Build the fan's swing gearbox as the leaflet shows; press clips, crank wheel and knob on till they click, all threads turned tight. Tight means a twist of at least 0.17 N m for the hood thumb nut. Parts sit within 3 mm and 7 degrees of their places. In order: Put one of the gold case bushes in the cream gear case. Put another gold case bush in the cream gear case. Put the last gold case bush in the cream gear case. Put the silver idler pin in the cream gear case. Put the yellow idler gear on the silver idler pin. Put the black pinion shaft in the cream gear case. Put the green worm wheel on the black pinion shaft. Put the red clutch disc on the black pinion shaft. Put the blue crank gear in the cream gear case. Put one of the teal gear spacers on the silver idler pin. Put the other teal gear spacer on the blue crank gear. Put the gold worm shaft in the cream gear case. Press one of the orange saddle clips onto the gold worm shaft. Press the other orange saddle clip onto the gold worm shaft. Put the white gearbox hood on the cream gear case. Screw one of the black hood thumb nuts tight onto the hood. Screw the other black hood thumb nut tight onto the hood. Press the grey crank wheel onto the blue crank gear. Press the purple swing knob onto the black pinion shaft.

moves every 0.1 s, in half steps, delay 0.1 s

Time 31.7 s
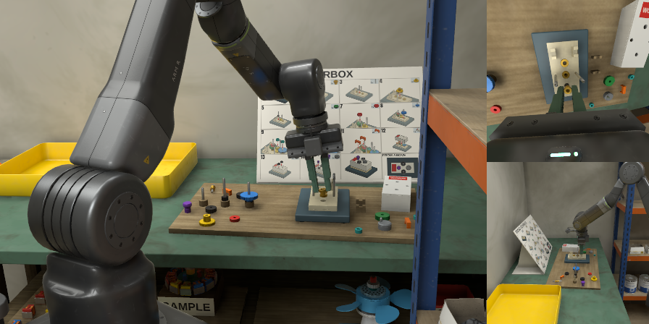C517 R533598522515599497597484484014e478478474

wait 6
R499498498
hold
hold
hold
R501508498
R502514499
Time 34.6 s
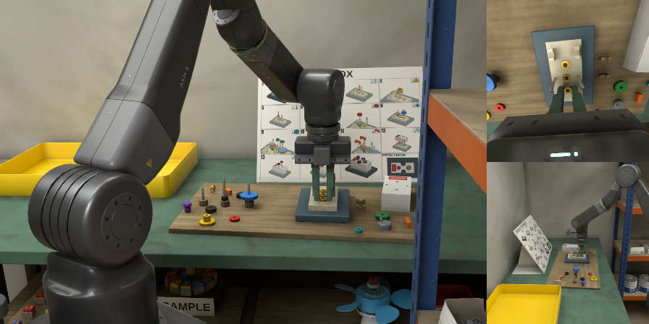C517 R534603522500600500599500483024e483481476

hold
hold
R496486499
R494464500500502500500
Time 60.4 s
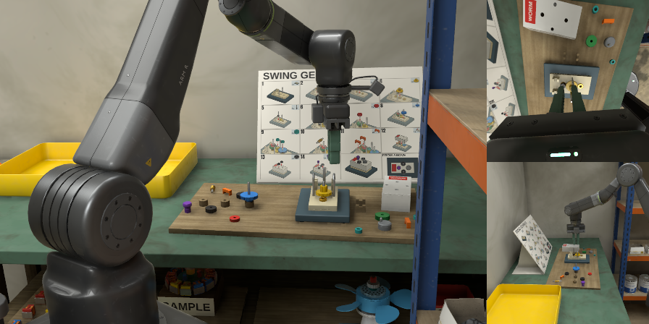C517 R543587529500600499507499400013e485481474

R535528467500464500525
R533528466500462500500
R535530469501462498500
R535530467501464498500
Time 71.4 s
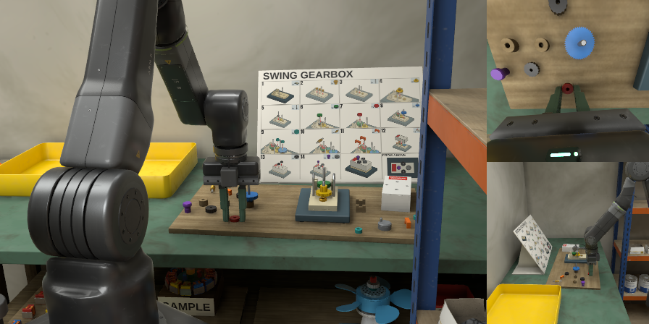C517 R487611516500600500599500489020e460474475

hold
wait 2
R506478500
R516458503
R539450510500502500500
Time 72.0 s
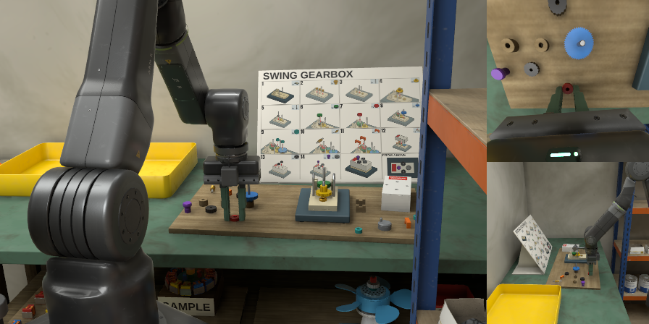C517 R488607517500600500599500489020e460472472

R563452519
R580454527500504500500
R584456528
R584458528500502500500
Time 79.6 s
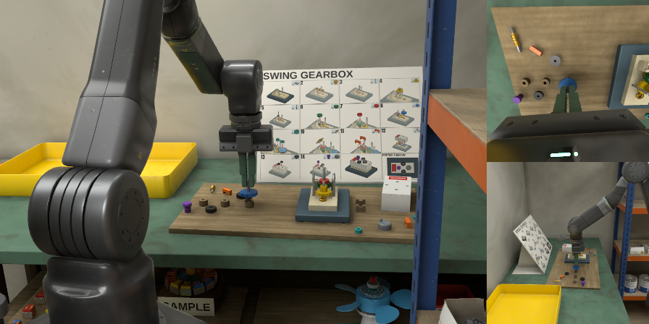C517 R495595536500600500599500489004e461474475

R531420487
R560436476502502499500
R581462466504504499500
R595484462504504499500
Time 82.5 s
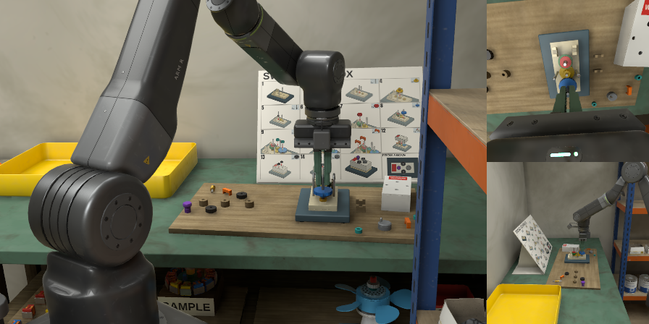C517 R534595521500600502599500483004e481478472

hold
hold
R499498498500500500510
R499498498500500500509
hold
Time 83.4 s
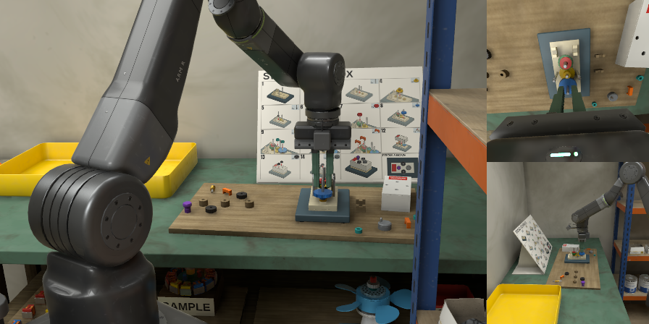C517 R534594522500600500599500483013e481477471

R508454481500516500500
R513470471500526500500
R519496464500532500500
R521518460500536500510
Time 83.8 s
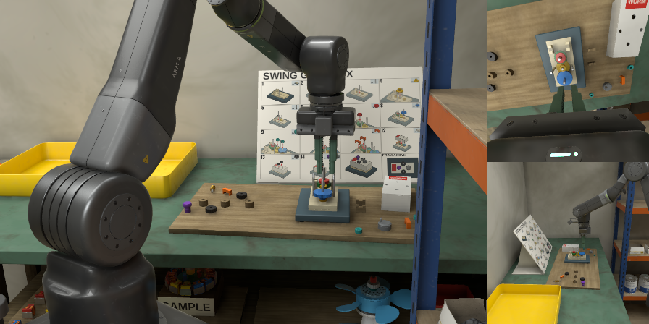C517 R536587517500600500595500470013e480474466

R521530458500538500500
R523530459500538500500
R521530460500538500500
R521530460500538500500
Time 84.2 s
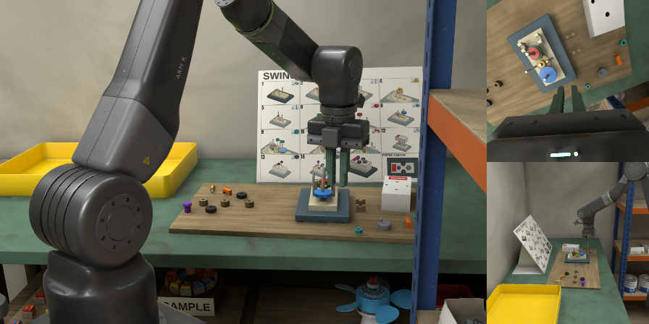C517 R541593509500600500583500444017e485475465

R521530458500538500500
R521530460500536500500
R519526464500532500500
R515522471500528500500
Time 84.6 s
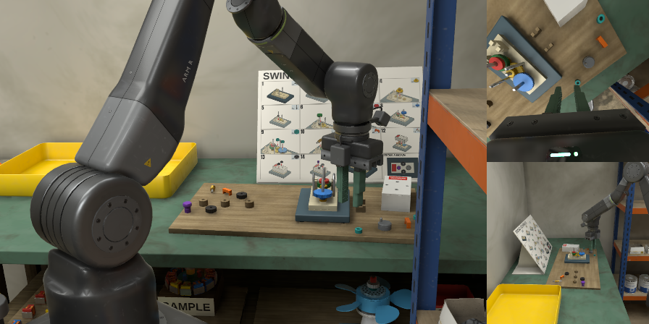C517 R545600500499600500565501424023e490477464

R510518482501518498500
R503514490499508498500
R499508496
R499502498500500500500
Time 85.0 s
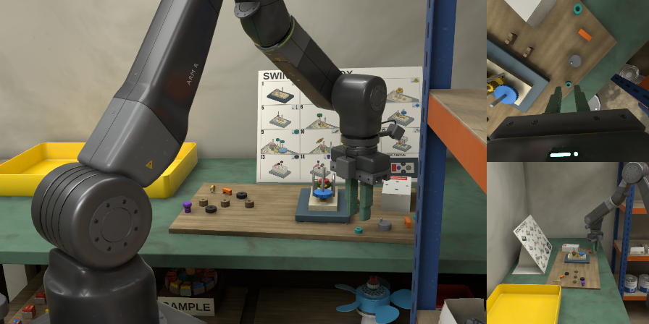C517 R548604497500600500555500417023e492478464

hold
hold
R498514499
R498528499
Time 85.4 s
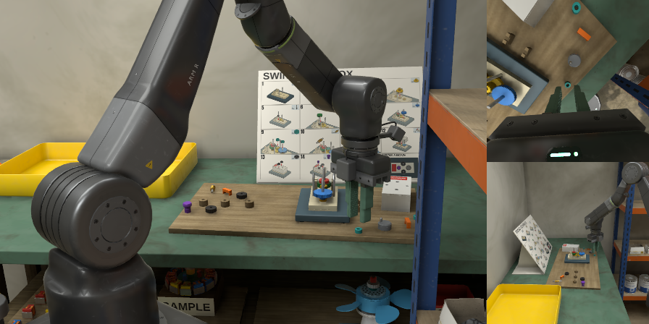C517 R548604497500600500555500417023e492479465

R498528499
R500518500
R498510499
hold
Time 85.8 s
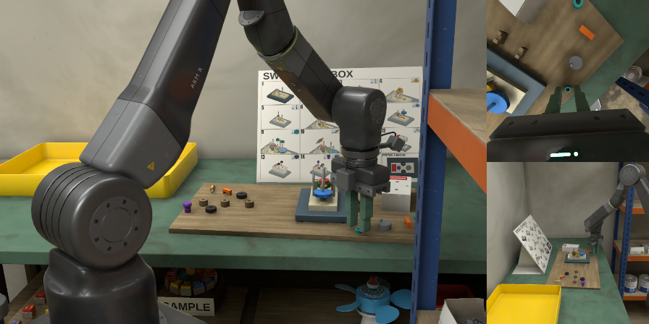C517 R548610497500600500556500417023e494481467

hold
R499498498500502500476
hold
R500498500500500500500
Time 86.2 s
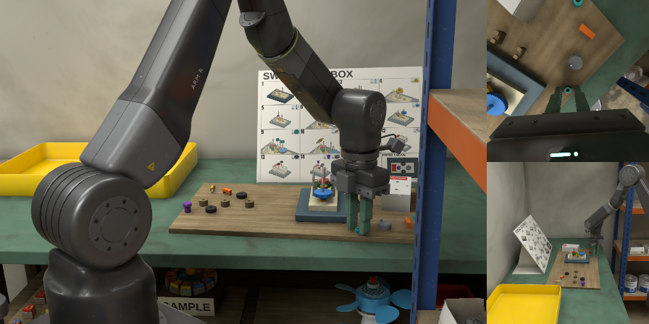C517 R548610497500600500555500416023e494481467

hold
R498498499
hold
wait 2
R498474501
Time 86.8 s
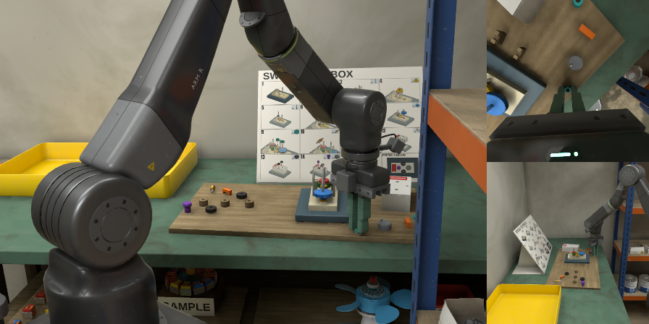C517 R548610497500600500555500417012e494481467

R496448507
R486430525
R476428549
R467440574
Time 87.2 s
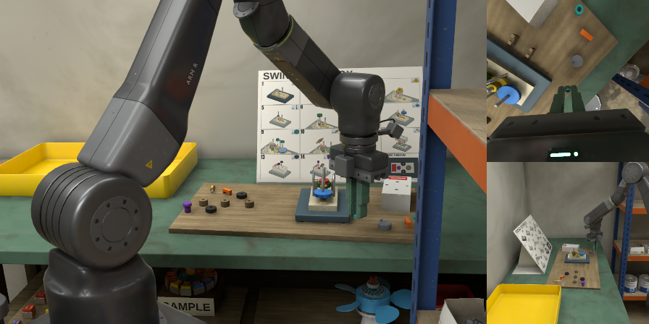C517 R546599501500600500555500416012e488476464

R463456585
R463466587
R465470581
R470482564
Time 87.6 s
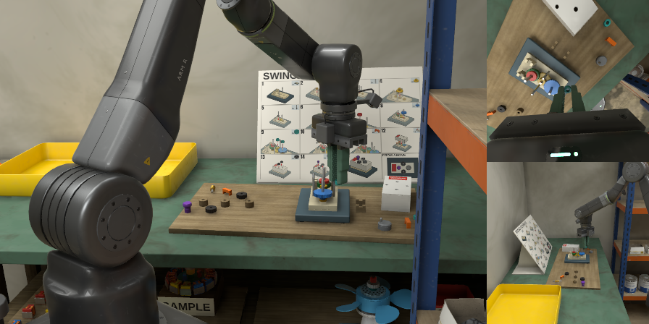C517 R538589519500600500555500417012e482477470

R477496547
R488510526
R495518509
R498514499
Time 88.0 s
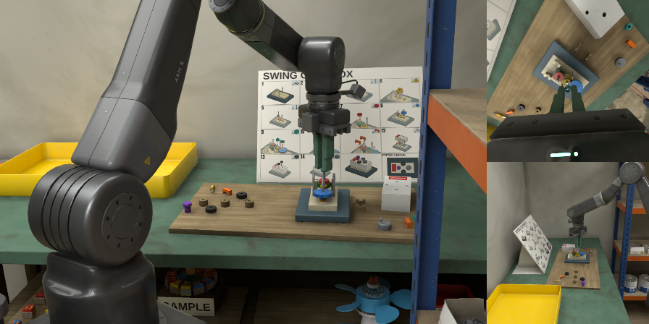C517 R535589528500600500555500417012e481479474

R499506498
hold
hold
hold
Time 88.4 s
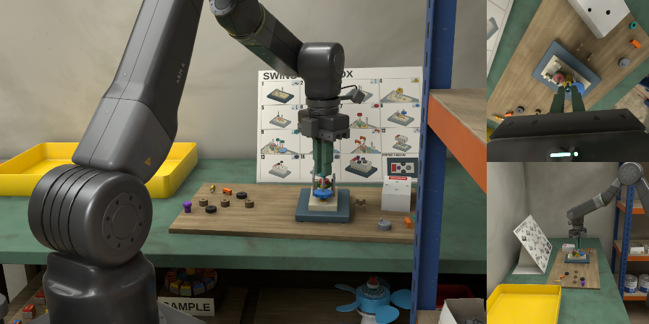C517 R534591528500600500555500417012e481479474

R500510500
R500522500
R501524498
R501520498
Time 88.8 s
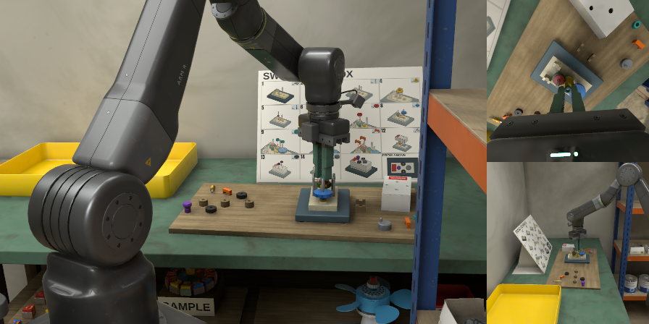C517 R535595528500600500555500417012e482481476

R499510498
hold
hold
hold
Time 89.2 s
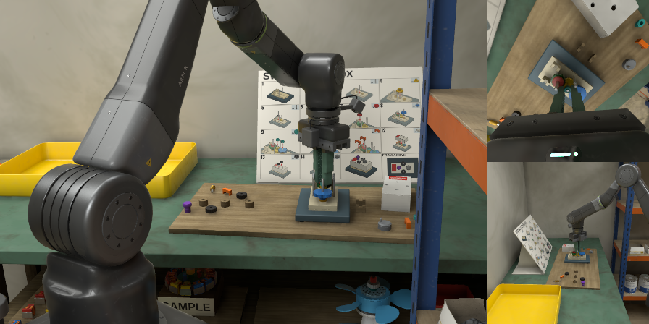C517 R535596528500600500555500417012e482481476

R500500500500500500510
R500500500500500500506
hold
R499500498
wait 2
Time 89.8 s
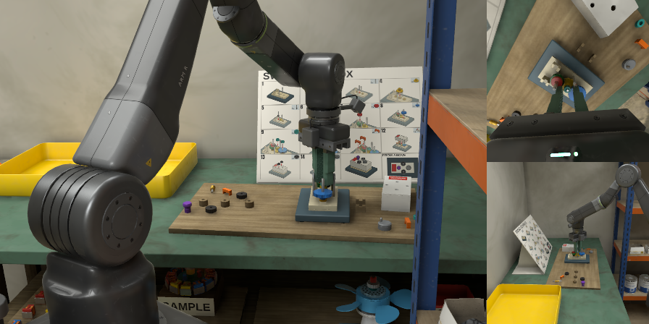C517 R535596528500600500555500417018e482481476

R498484499
R498458499
R503434497
R511422493
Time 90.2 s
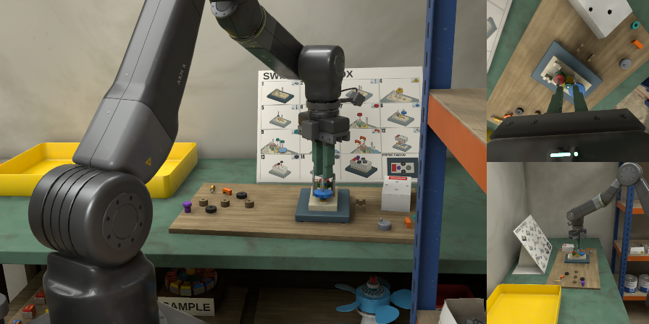C517 R535589528500600500555500417018e480478473

R529438486
R553474479
R572512470500500500505
R584540465
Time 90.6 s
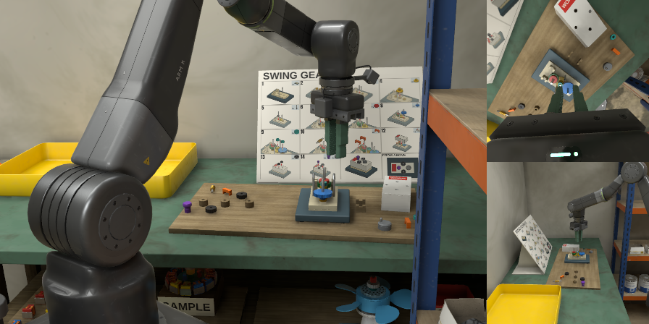C517 R545582524500600500555500417018e485478470

R589552462
R589556462
R588554464
R584552465
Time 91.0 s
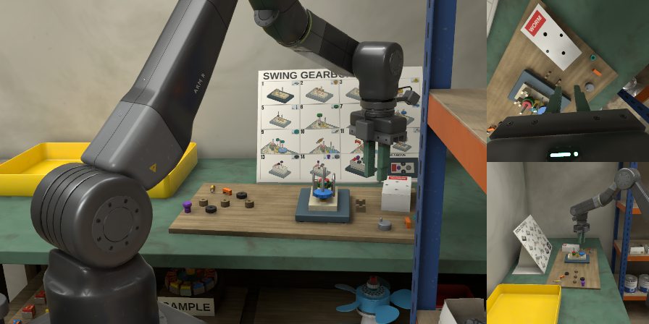C517 R565594516500600500555500417023e499487472

R575546469
R560536475
R541528481
R520520489
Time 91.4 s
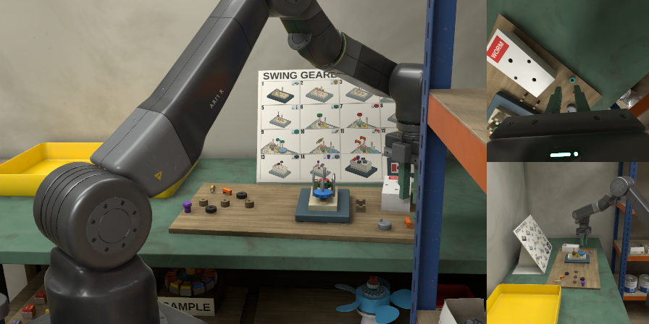C517 R578603511500600500555500417023e509496472

R507512496
hold
R498500499
hold
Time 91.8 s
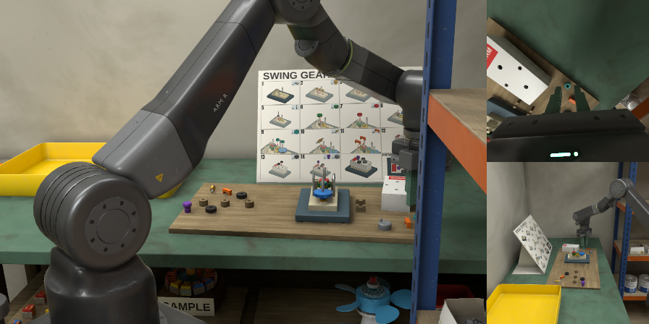C517 R580605510500600500555500417023e510497473

hold
hold
hold
R498498501
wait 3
R498514499
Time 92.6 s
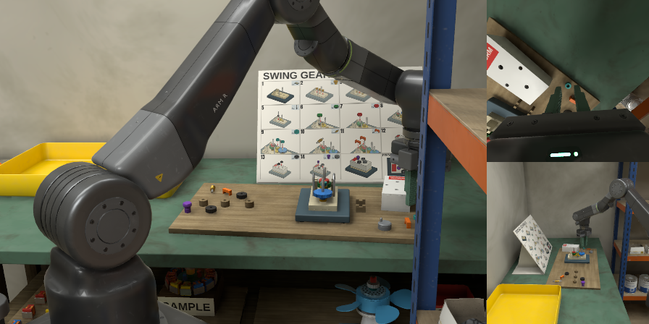C517 R579605511500600500555500417023e510497473

R498528499
R498528499
R498518499
R498510499
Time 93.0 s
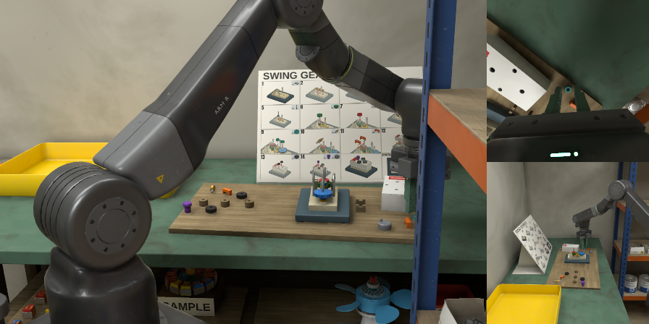C517 R580610511500600500555500417023e511500474

hold
hold
R498498499500500500476
hold
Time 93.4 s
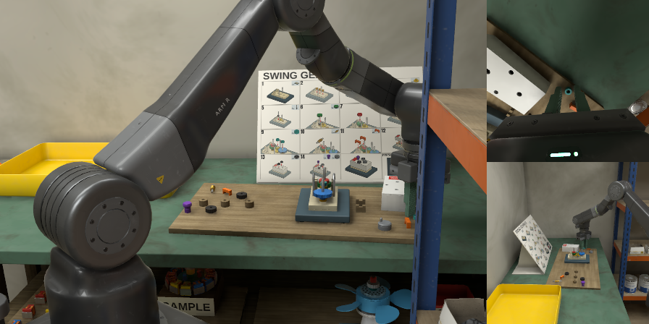C517 R580611511500600500555500417023e511500474

hold
hold
hold
hold
R487482502500494500500
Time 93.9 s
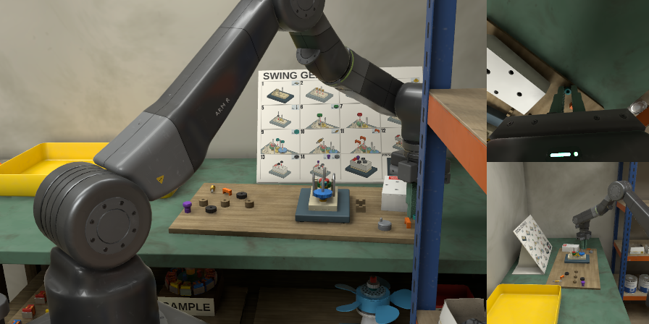C517 R580611511500600500555500417012e511500474

R472466504500486500500
R451458510500476500500
R437458514500468500500
R428458518500464500500
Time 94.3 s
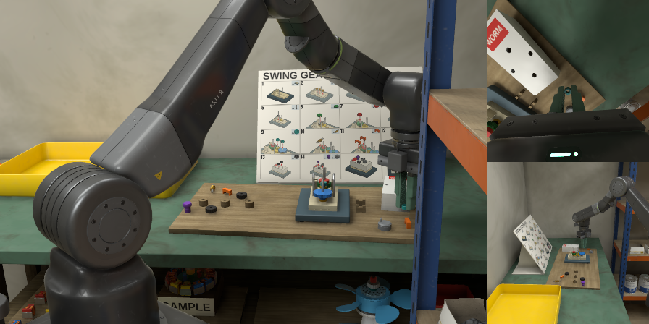C517 R570603513500600500568500427012e504492473

R426458517500464500500
R426458517500462500500
R426460517500462500500
R424460516499464502500
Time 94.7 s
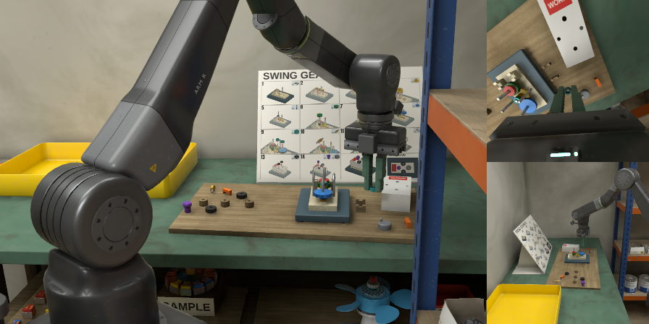C517 R555594517501600500586500449012e493483471

R426460517499464502500
R428460516500464500500
R433464515500466500500
R444476512500472500500
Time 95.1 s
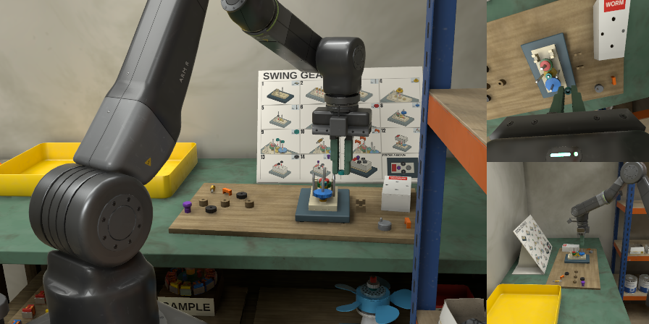C517 R539586521500600500596500473012e482476469

R460490509500480500500
R478506504499488502500
R491518501
R496516499
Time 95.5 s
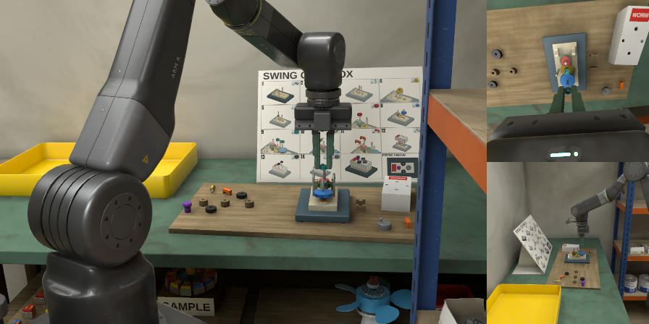C517 R534587522500600499599500483012e479475469

R499506498
R499500498502500499500
hold
hold
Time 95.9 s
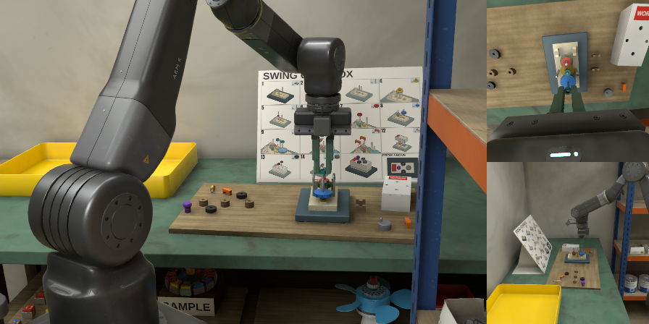C517 R534588522500600500599500483012e479475469

hold
hold
hold
R501498498
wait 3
R501508498
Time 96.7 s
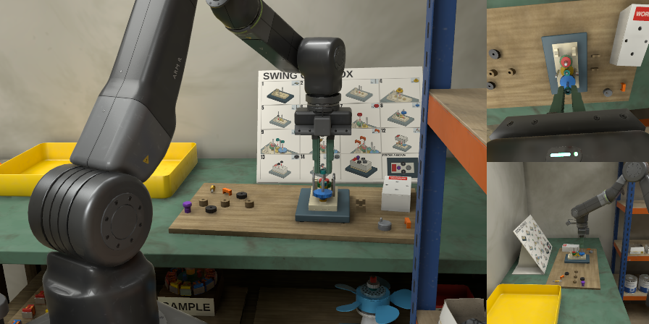C517 R534588522500600500599500483012e479475469

R501518498498500499500
R501520498
R498514499
R498506499
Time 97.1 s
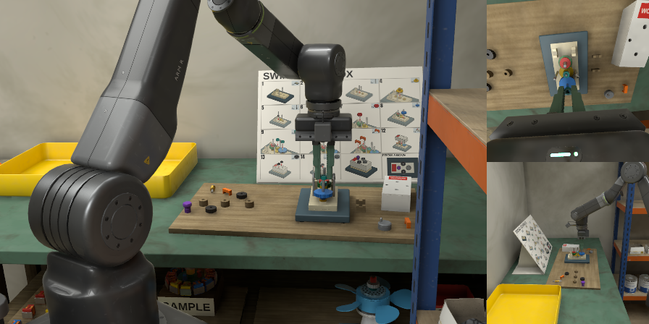C517 R534592522500600499599500483012e481477471

hold
hold
R499514498
R499528498
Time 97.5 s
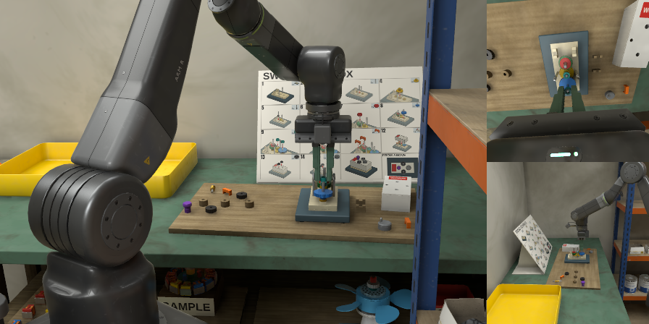C517 R534593522500600500599500483012e481478472

R501530498
R501522498
R499510498
hold
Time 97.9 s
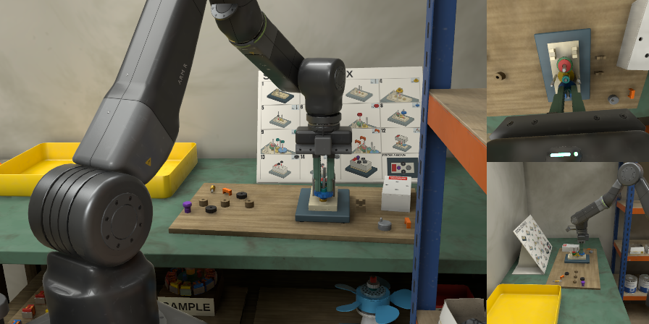C517 R534598522500600500599500483012e482479474

hold
R498500499500500500510
R498500499500500500507
hold
hold
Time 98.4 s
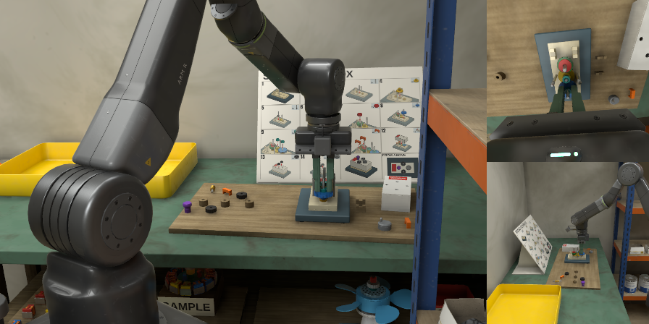C517 R534598522500600500599500483022e482479474

R499494498
R499472498
R498446499
R493422504500504500500
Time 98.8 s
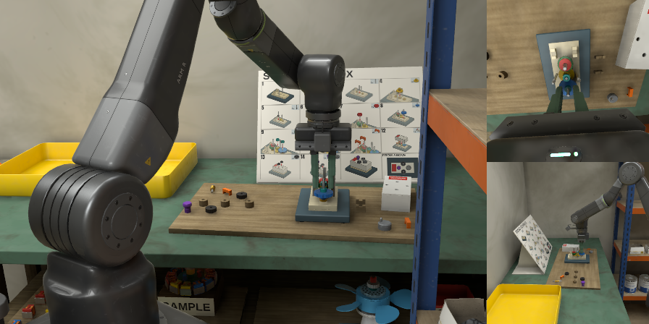C517 R534593522500600500599500483019e481477471

R485416508500510500500
R469440520500520500500
R453476530500530500500
R445504537500536500500
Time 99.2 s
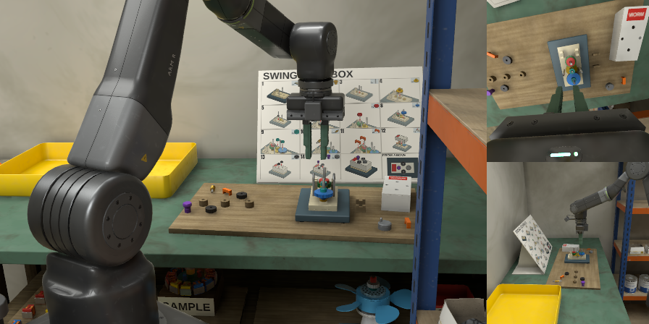C517 R528581526500600500595500469019e474473468

R443516537500538500500
R443522537502540501500
R443524537502540501538
R441524536500538500500
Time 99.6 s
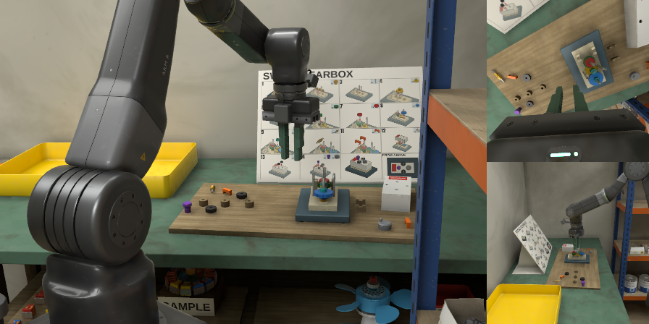C517 R516585535500600500582500443019e470474473

R441524536500538500500
R443522537502538501500
R443522537502538501500
R443524537500538500500
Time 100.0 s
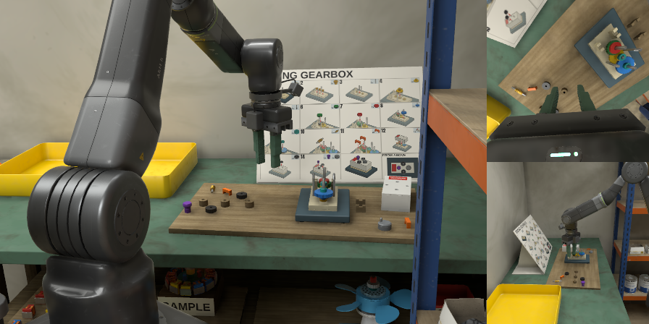C517 R503590543500600500563500422057e465477479

R443524535500538500500
R443522535502538501500
R443522537502538501500
R445522537502538501500
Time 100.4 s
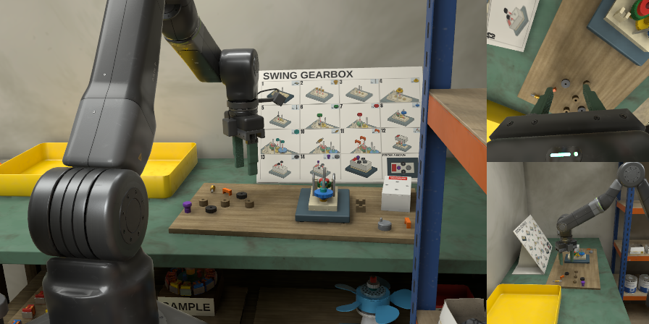C517 R491596551501600500538500408057e459480485

R445522537499538502500
R443522535499538502500
R446522534502538501500
R453518530502532501500
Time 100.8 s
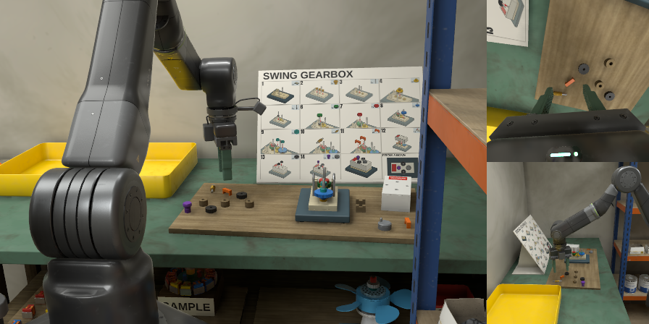C517 R479601560500600500510500401057e454485491

R464514522500524500500
R478512512500516500500
R490510505
R498506501502502501500
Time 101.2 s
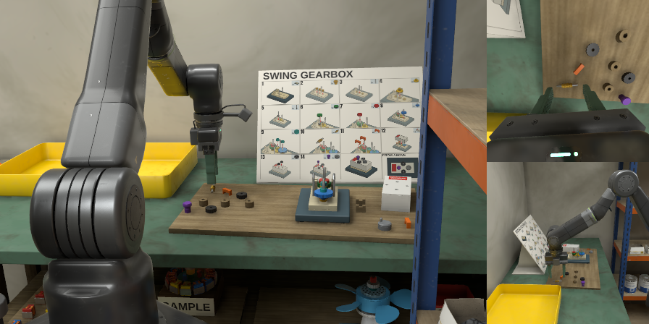C517 R473604563500600500497500400057e451488494

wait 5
R501498496
hold
hold
hold
